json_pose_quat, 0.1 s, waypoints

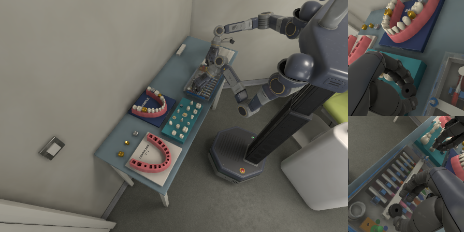R 465 -155 103, 0 0 -100, -17 99 0, 33, tips 15 23 124, 24 71 125, 6 71 125, -10 41 66, -21 39 59. L 471 96 110, 0 1 -100, -65 -76 0, 19, tips 16 -29 124, 24 -63 125, 6 -64 125, -10 -42 56, -22 -42 51. Base. Camera 253 869 1025, 24 -48 -84, -89 -45 0
{"right": {"position": [0.465, -0.155, 0.103], "rotation": [0.000, 0.083, -0.997, 0.001], "gripper": 0.033, "thumb": [0.015, 0.023, 0.124], "index": [0.024, 0.071, 0.125], "middle": [0.006, 0.071, 0.125], "ring": [-0.010, 0.041, 0.066], "little": [-0.021, 0.039, 0.059]}, "left": {"position": [0.471, 0.096, 0.110], "rotation": [0.003, -0.938, 0.348, 0.002], "gripper": 0.019, "thumb": [0.016, -0.029, 0.124], "index": [0.024, -0.063, 0.125], "middle": [0.006, -0.064, 0.125], "ring": [-0.010, -0.042, 0.056], "little": [-0.022, -0.042, 0.051]}, "base": [0.000, 0.000, 0.000]}

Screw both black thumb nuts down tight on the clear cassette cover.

{"right": {"rotation": [-0.001, 0.080, -0.997, 0.002], "ring": [-0.010, 0.041, 0.065]}, "left": {"position": [0.466, 0.069, 0.092], "rotation": [0.001, -0.938, 0.347, 0.003], "gripper": 0.005, "thumb": [0.016, -0.040, 0.121], "index": [0.023, -0.058, 0.124], "middle": [0.006, -0.059, 0.123]}}
